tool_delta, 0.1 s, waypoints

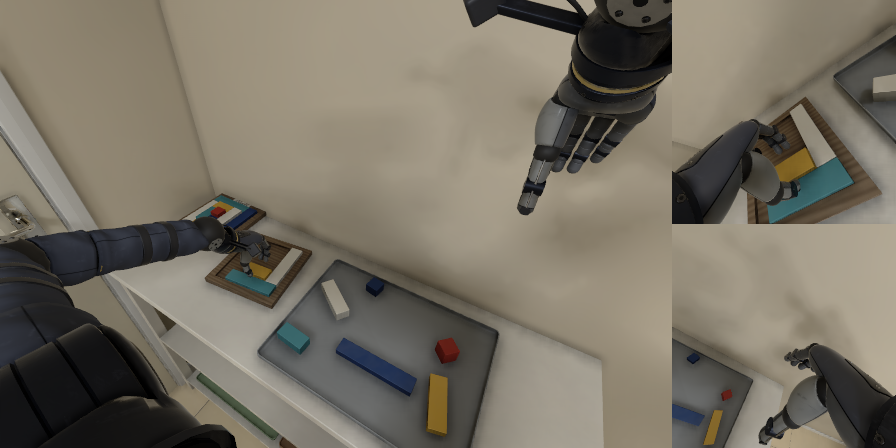R 232 190 311, 0 100 0, 60 0 80, 96, tips 15 -12 123, 21 106 124, 4 106 125, -13 107 122, -28 104 102. L -215 631 595, 1 100 2, -40 2 -92, 47, tips 15 -16 125, 24 -77 126, 6 -78 126, -10 -40 65, -22 -39 58. Base. Camera 1492, 0 64 77, 100 0 0

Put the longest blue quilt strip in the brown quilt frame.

R500499500 L534510483500500498501t500500500i500500500m500500500r500500501l500500501
